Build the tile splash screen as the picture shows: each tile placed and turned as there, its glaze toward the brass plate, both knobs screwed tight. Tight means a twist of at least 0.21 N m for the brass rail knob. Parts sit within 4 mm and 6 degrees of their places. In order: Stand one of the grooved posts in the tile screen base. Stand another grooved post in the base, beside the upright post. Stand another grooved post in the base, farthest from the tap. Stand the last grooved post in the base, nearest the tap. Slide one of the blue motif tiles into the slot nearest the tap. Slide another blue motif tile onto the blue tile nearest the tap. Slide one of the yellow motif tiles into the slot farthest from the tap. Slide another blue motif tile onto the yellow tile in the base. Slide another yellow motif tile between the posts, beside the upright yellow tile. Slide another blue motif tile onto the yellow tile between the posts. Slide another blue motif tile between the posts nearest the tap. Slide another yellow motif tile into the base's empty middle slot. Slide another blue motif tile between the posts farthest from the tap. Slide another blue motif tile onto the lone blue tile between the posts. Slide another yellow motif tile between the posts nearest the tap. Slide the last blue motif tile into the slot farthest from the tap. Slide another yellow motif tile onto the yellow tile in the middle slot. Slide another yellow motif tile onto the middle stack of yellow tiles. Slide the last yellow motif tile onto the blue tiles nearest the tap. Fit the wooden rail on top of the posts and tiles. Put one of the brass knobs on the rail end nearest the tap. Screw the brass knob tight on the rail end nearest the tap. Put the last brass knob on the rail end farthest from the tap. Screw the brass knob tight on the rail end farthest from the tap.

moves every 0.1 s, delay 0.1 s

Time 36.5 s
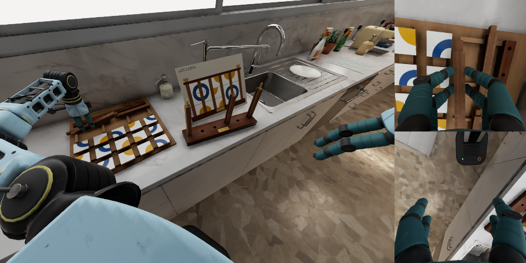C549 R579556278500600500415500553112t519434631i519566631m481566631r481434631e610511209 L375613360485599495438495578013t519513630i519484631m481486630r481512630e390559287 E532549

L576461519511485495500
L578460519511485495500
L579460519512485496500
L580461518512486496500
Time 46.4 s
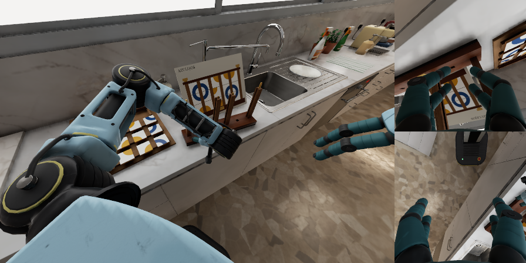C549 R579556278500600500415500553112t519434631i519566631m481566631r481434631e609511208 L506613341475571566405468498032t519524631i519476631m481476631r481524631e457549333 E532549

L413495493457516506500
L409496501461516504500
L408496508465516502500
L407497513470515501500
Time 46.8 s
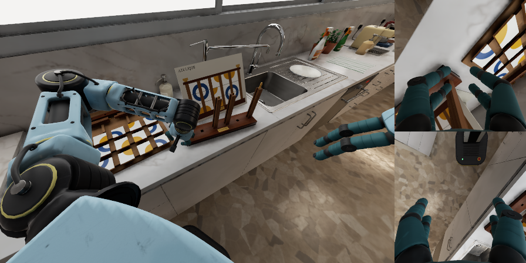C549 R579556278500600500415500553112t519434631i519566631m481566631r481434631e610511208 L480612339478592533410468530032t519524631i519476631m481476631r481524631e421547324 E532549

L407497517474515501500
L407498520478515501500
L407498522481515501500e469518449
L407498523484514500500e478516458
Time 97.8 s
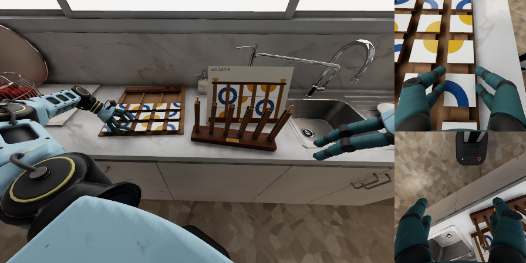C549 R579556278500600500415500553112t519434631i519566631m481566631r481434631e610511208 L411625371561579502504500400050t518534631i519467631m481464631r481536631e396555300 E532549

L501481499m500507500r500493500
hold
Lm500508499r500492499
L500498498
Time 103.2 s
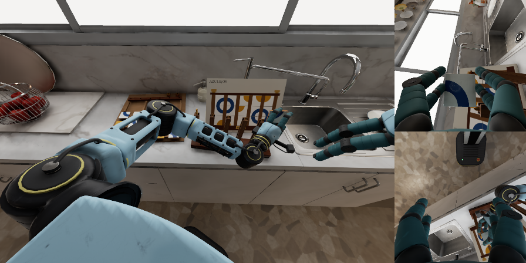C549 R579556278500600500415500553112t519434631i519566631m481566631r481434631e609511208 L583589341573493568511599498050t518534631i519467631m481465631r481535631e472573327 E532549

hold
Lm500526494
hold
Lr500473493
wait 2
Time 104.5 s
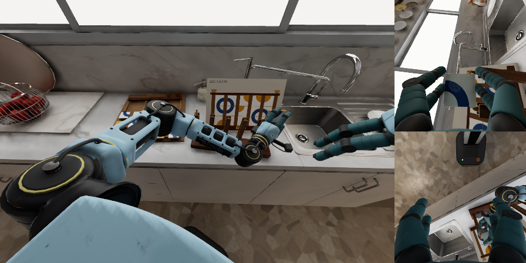C549 R579556278500600500415500553112t519434631i519566631m481566631r481434631e609511208 L583590342573493568511599498050t518534631i519467631m481465631r481535631e472573327 E532549

Lm500529493
hold
L499500500m500529492
L499500502501499500500r500470492
L500501504m500530492
L500501506
L500501505
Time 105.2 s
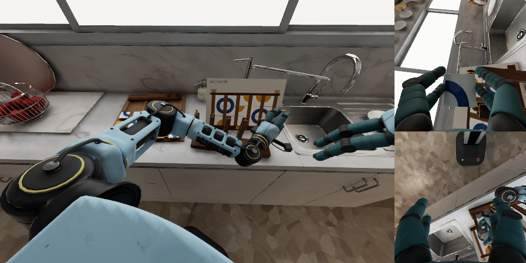C549 R579556278500600500415500553112t519434631i519566631m481566631r481434631e609511208 L583590344572493569511599499050t518534631i519467631m481465631r481535631e472573327 E532549

L499502503r500469491
L499503501
L499504500m500531492
L499504499
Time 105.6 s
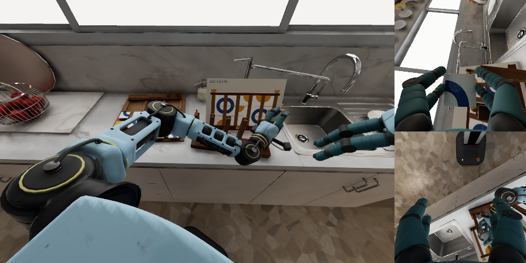C549 R579556278500600500415500553112t519434631i519566631m481566631r481434631e609511208 L583591345572493569511599499050t518534631i519467631m481465631r481535631e472574327 E532549

L498504499m500531491r500468491
L497505499
L497505500500500501500
L498506500500500502500m500532491
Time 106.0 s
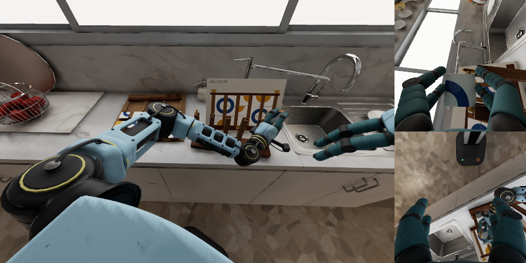C549 R579556278500600500415500553112t519434631i519566631m481566631r481434631e609511208 L583593345572493569511599499050t518534631i519467631m481465631r481535631e472574326 E532549

L499506499501500503500r500467490
L500507499501500504500
L501507499501500505500e504496500
L501507499501500505500
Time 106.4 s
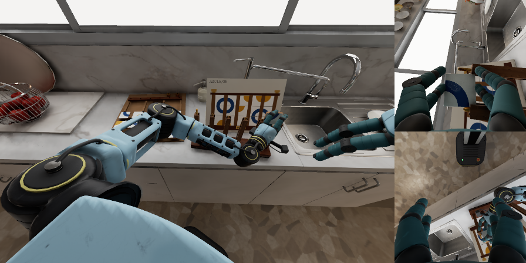C549 R579556278500600500415500553112t519434631i519566631m481566631r481434631e609511208 L583595345572495569507600500050t518534631i519467631m481465631r481535631e472575326 E532549

L500506499501500505500m500533490
L500506499r500466490
L500507499500500503500
L500505499500500503500
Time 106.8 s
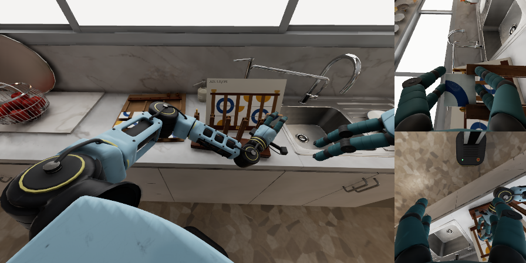C549 R579556278500600500415500553112t519434631i519566631m481566631r481434631e609511208 L584597345573498569502600501050t518534631i519467631m481465631r481535631e473574326 E532549

L499503499r500466489
Lm500534490
Lr500465489
hold
Lm500534489
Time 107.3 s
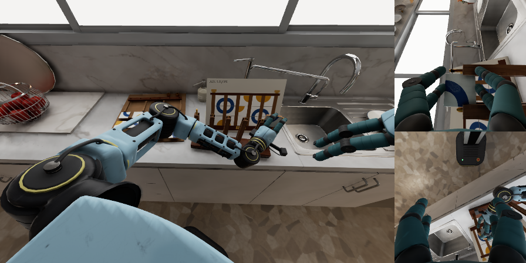C549 R579556278500600500415500553112t519434631i519566631m481566631r481434631e609511208 L584599345573499569500600501050t518534631i519467631m481465631r481535631e474574326 E532549

Lt500507500i500492500m500528493r500471492
L499502499t500519500i500480500m500516499r500484499
L499506499t500522500i500478500m500508502r500491502
L499511499m500504502r500495502
L499516500t500507499m500500502r500498502
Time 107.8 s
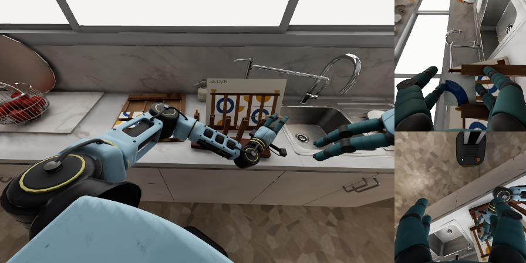C549 R579556278500600500415500553112t519434631i519566631m481566631r481434631e609511208 L584600345573499569500600501087t518553632i519449632m481464633r481536633e474575326 E532549

L498522500m500497501r500502501
L499527499m500494501r500506501e506512493
L499530499m500491500r500510500e507513492
L499532499m500485498r500513499e508513491
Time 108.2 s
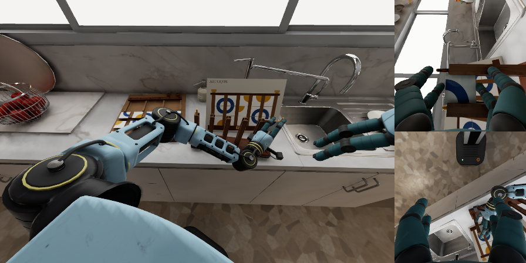C549 R579556278500600500415500553112t519434631i519566631m481566631r481434631e609511208 L584607345573499569500600501096t518557631i519444631m481460634r481540634e475578324 E532549

L498534499m500486497r500513498e507515490
L498534499m500489497r500512497e508516489
L498533499r500509497e508516489
L499531499500500500500r500506497e508516488
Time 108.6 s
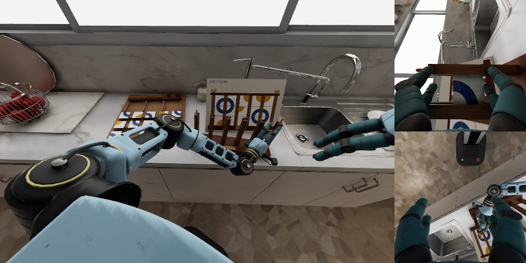C549 R579556278500600500415500553112t519434631i519566631m481566631r481434631e609511208 L584618345573499569500600501096t518557631i519444631m481445632r481555632e477582321 E532549

L499527499e508513489
L498524499
L498518499
L498512499r500499501
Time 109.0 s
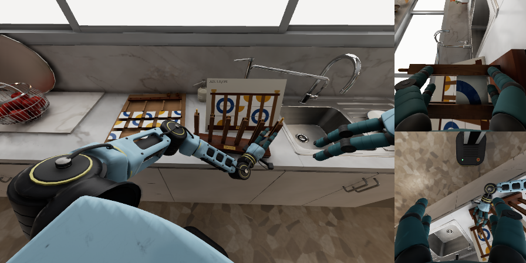C549 R579556278500600500415500553112t519434631i519566631m481566631r481434631e609511208 L584626345573499569501600501096t518557631i519444631m481444631r481560629e479587318 E532549

L498506496r500498501
L498502494r500497501
L498501492r500497501
L498500491
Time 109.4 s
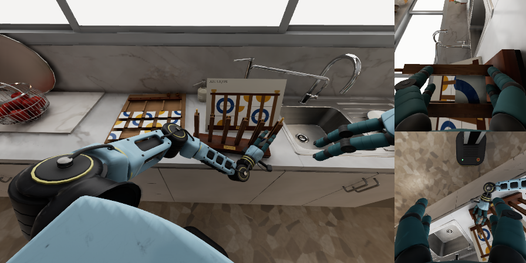C549 R579556278500600500415500553112t519434631i519566631m481566631r481434631e609511208 L584629344573499569500600501096t518557631i519444631m481444631r481558631e480588316 E532549

L497500489
L497499487
L496497483
L496496480
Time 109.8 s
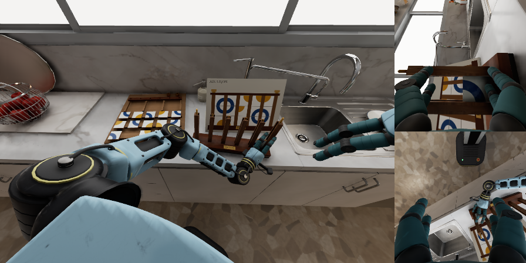C549 R579556278500600500415500553112t519434631i519566631m481566631r481434631e609511208 L583629340573499569500600501096t518557631i519444631m481444631r481556631e479589316 E532549

L496496484
hold
hold
hold
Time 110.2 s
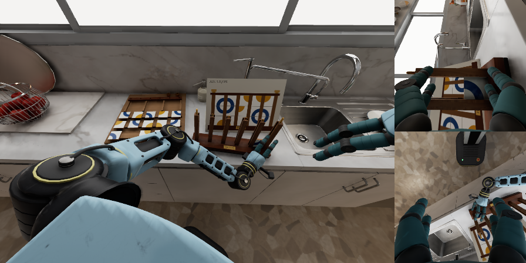C549 R579556278500600500415500553112t519434631i519566631m481566631r481434631e609511208 L582628336573499569500600501096t518557631i519444631m481444631r481556631e479590316 E532549

hold
L489492496496500502500t500493500i500507500m500507500r500493500e491491510
L479483493492500505500t500488500i500511500m500512500r500488500
L467468489486499510500t500488500i500511500m500512500r500488500
L460454488482498513500t500499500i500501500m500502500r500499500e460467530
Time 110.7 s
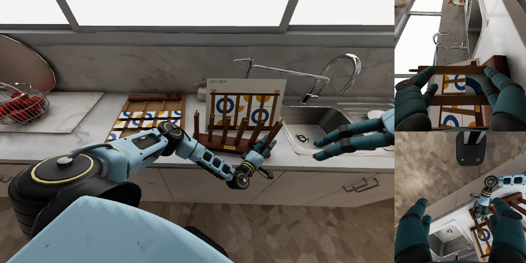C549 R579556278500600500415500553112t519434631i519566631m481566631r481434631e609511208 L579626335573505569497600496081t518548631i519451631m481451631r481549631e476588318 E532549

L451441492478497514500t500491500i500514500m500514500r500486500e454458530
L443434499476496514500t500496500i500504500m500504500r500496500e448451527
L435435509473494513500e438449521
L429440517472493512500i500499500e430449513
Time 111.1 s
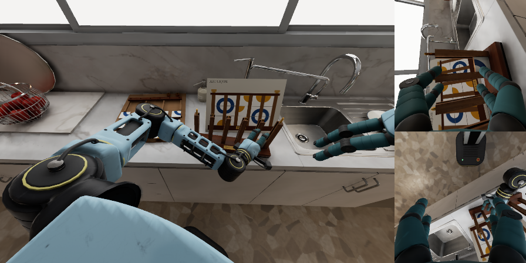C549 R579556278500600500415500553112t519434631i519566631m481566631r481434631e609511208 L564609333567532567483595472065t518541631i519459632m481460631r481540631e462576328 E532549

L424449525471492509500m500499500e421452502
L421458531471491507500
L418469537470490504500
L417479540469490502500
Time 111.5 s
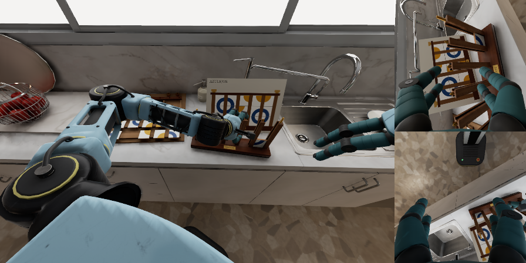C549 R579556278500600500415500553112t519434631i519566631m481566631r481434631e609511208 L540594341557558558477579443067t518541631i519458632m481458631r481542631e438561330 E532549

L416492542469490499500
L416502543470490497500
L417515543470490496500
L419526542471490495500
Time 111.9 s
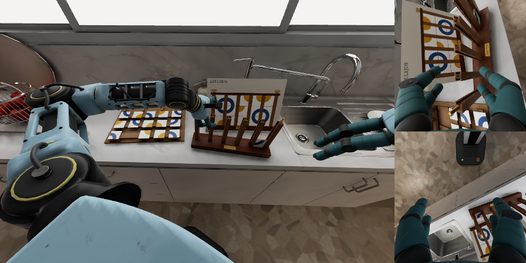C549 R579556278500600500415500553112t519434631i519566631m481566631r481434631e610511208 L514593354552575541484556418067t518541631i519458632m481458631r481542631e413554319 E532549

L422537539472491493500
L426546535473492492500
L433555530475493492500
L440559525477494492500
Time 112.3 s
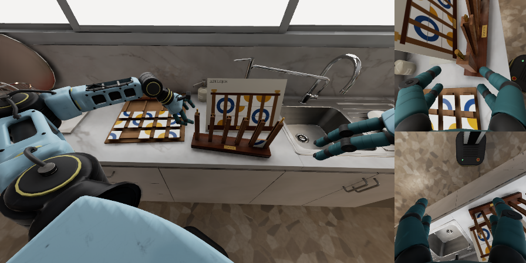C549 R579556278500600500415500553112t519434631i519566631m481566631r481434631e610511208 L493603365554581524494531405067t518541631i519458632m481458631r481542631e401553308 E532549

L451559518480495493500
L462554512484496494500
L474544507488497496500
L484534503492498498500
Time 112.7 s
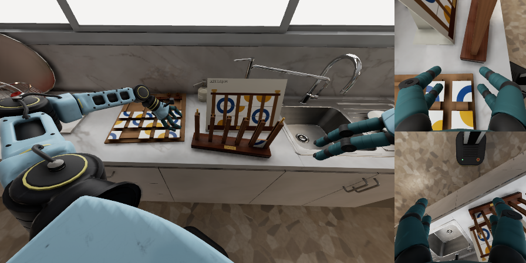C549 R579556278500600500415500553112t519434631i519566631m481566631r481434631e610511208 L475623372560580506502506400067t518541631i519458632m481458631r481542631e402555307 E532549

L492521500495499499500
L497511499
hold
hold
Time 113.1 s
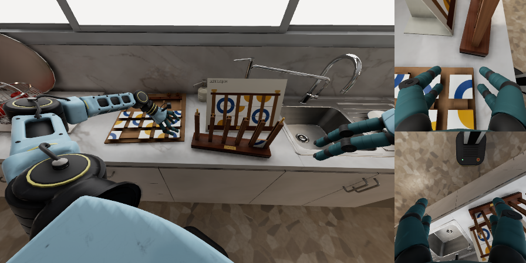C549 R579556278500600500415500553112t519434631i519566631m481566631r481434631e610511208 L472631373562579502503500400067t518541631i519458632m481458631r481542631e404558310 E532549

hold
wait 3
L502498498
hold
hold
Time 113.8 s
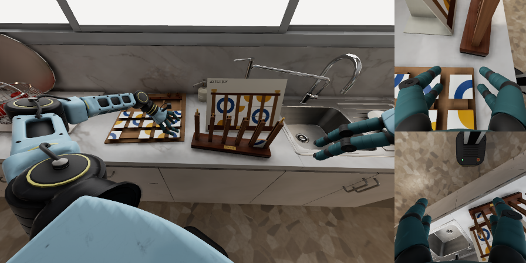C549 R579556278500600500415500553112t519434631i519566631m481566631r481434631e610511208 L473631373561579502503500400067t518541631i519458632m481458631r481542631e404558310 E532549

hold
hold
L501507498
L502516498
L502524498e507503507
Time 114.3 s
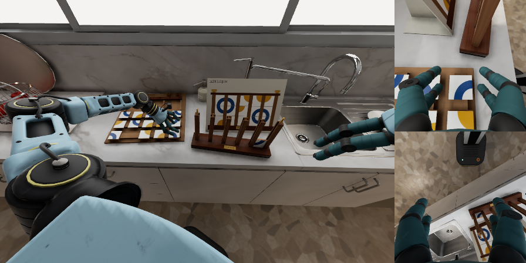C549 R579556278500600500415500553112t519434631i519566631m481566631r481434631e610511208 L473632373561579502503500400067t518541631i519458632m481458631r481542631e404558310 E532549

L502526498e509506508
L501523498e507505506
L500519498e506506505
L500512498
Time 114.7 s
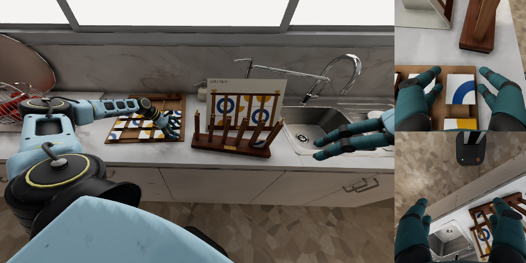C549 R579556278500600500415500553112t519434631i519566631m481566631r481434631e610511208 L473640373562579502503500400067t518541631i519458632m481458631r481542631e406560312 E532549

hold
hold
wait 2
Lt500495500i500504500m500505500r500495500
hold
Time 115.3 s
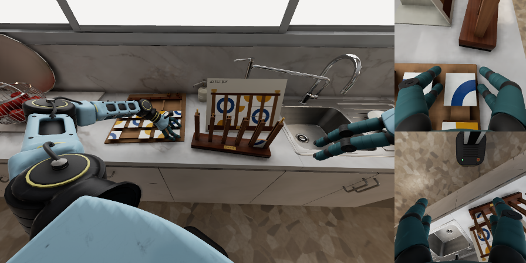C549 R579556278500600500415500553112t519434631i519566631m481566631r481434631e610511208 L473642373561579502503500400067t518541631i519458632m481458631r481542631e407561313 E532549

Lt500495500m500505500r500495500
Lt500496500i500504500m500505500r500495500
Lt500497500i500504500
Lt500499500i500501500m500502500r500498500
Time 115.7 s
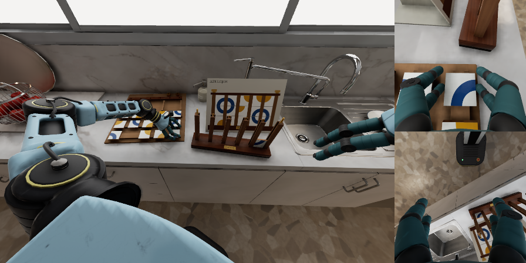C549 R579556278500600500415500553112t519434631i519566631m481566631r481434631e610511208 L473642372561579502503500400056t518535631i519463632m481463631r481537631e407561313 E532549

Lt500494499i500509498m500511498r500489498
Lt500487498i500520496m500522496r500478496
Lt500483496i500526493m500528493r500472493
Lt500505501i500495501m500502500r500497500
Lm500502500
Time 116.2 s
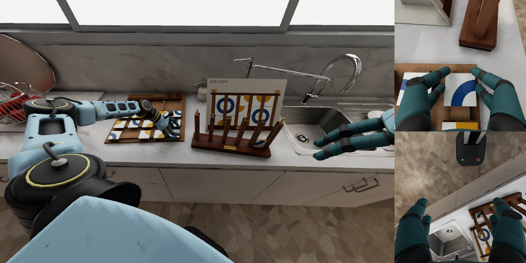C549 R579556278500600500415500553112t519434631i519566631m481566631r481434631e610511208 L473642372561579502503500400027t518523629i519480629m481465631r481536631e407561313 E532549

hold
L500496499m500504500r500495500
L500490499t500501500i500497500m500505500
L500483499r500494500
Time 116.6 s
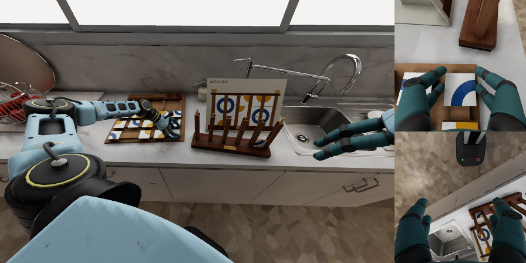C549 R579556278500600500415500553112t519434631i519566631m481566631r481434631e610511208 L473642372561579502503500400050t518534631i519467631m481463631r481537631e407561313 E532549

L500477499m500506500r500494500
L500478499m500507500r500493500
L501484498m500507499
Lm500508499r500493499
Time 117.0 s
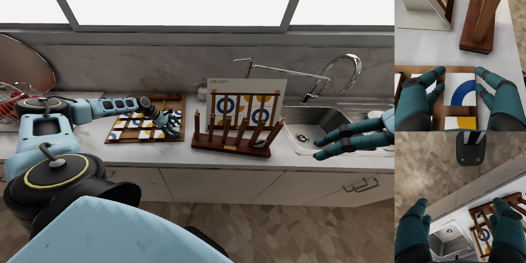C549 R579556278500600500415500553112t519434631i519566631m481566631r481434631e610511208 L473636373561579502503500400051t518534631i519466631m481463632r481536632e405559311 E532549

Lr500492499
Lm500509499
Lr500491499
L501497499501500500500
L507489500503500500500m500510499r500490499
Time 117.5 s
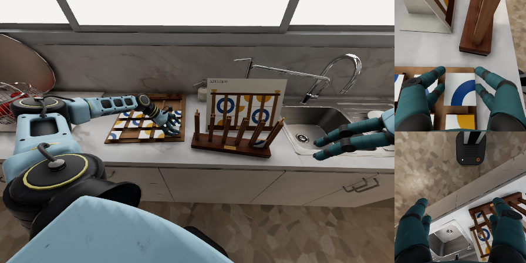C549 R579556278500600500415500553112t519434631i519566631m481566631r481434631e610511208 L473635373561579502503500400051t518534631i519466631m481464631r481536632e405558311 E532549

L513478504506499501500r500490498
L519464509509499501500m500511498r500489498
L522451515511499502500
L526439519514499503500m500512498r500489498
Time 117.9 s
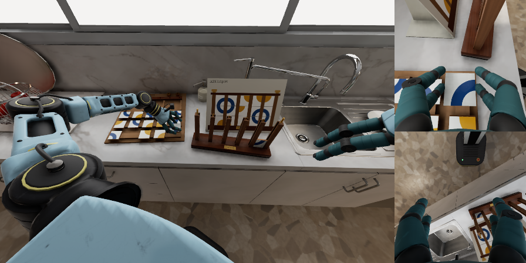C549 R579556278500600500415500553112t519434631i519566631m481566631r481434631e610511208 L476629374561579506504505400051t518534631i519466631m481464631r481536631e404557310 E532549

L530430522516499504500r500488498
L535424520519499504500m500512498
L540422516521499504500m500513498
L547424507523500503500r500487498
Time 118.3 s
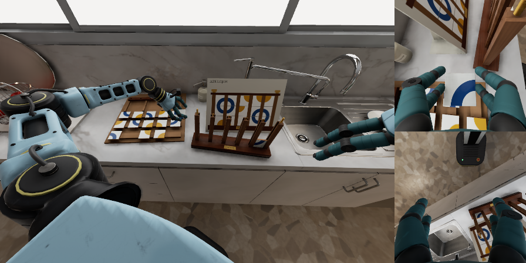C549 R579556278500600500415500553112t519434631i519566631m481566631r481434631e610511208 L485610381558579519504521402051t518534631i519466631m481464631r481536631e405555312 E532549

L555429499525501502500e515491515
L562437488527502501500m500514498r500486498e517492517
L568446478529503500500e521493517
L572457468530504498500r500485498e525495519
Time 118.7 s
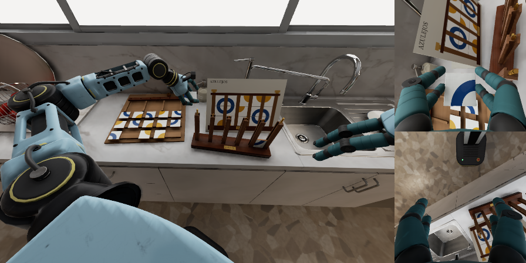C549 R579556278500600500415500553112t519434631i519566631m481566631r481434631e610511208 L501588383555574539502545411051t518534631i519466631m481464631r481536631e409553316 E532549

L575467461530505497500m500515498e530498522
L576478456529506496500e538501525
L576487452529506495500r500484498
L576496450528506494500m500516498
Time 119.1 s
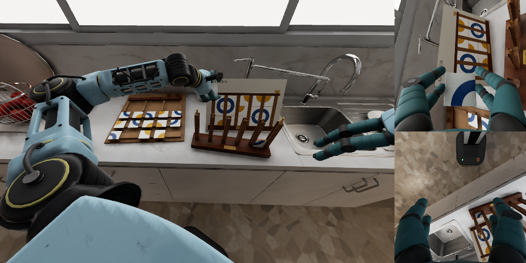C549 R579556278500600500415500553112t519434631i519566631m481566631r481434631e610511208 L524575373558558557499571430051t518534631i519466631m481465631r481536631e418551322 E532549

L575502448528506494500
L574509447527506493500r500483497e569525520
L573514447527506493500m500516497e574528514
L571519448526505492500m500517497r500482497e578532506
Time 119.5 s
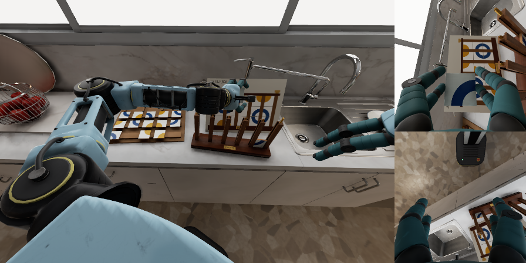C549 R579556278500600500415500553112t519434631i519566631m481566631r481434631e609511208 L548575358565535567500589454051t518534631i519466631m481465631r481536631e436556330 E532549

L569523450526505493500e578534498
L563525456524504493500r500481497e572533491
L555526465522504494500e562530486
L542526480518503495500m500518497e545524486
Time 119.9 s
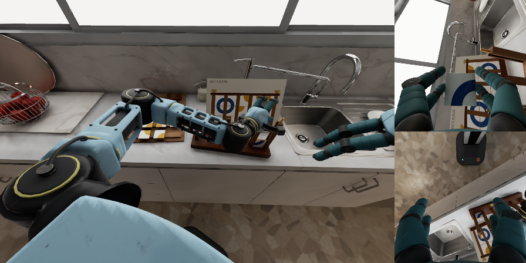C549 R579556278500600500415500553112t519434631i519566631m481566631r481434631e609511208 L570580343570511570505598480051t518534631i519466631m481465631r481536631e460566331 E532549

L529524495514503497500r500480496
L516521508509502498500
L507517515m500519496r500479496
L502512514
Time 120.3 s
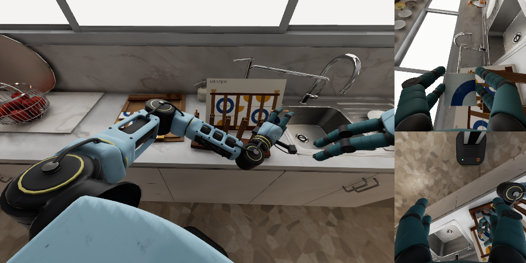C549 R579556278500600500415500553112t519434631i519566631m481566631r481434631e609511208 L582587339573495568510599496051t518534631i519466631m481465631r481536631e472573327 E532549

hold
L499502504r500478496
Lm500520496
hold
